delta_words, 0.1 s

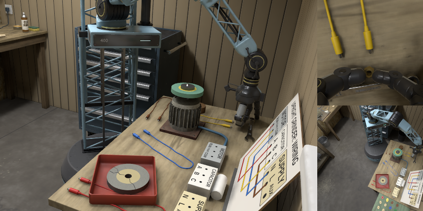R 394 561 1140, 0 100 0, 56 0 83, 9, tips 0 -19 158, 30 107 170, 0 14 160, -30 107 170. Base. Camera 575, 3 40 91, 100 -7 0

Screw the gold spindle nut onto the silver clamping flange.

R up 15 away 1 tipnear 1 close 9t500505498i500492504m500492496r500493504 B500500500
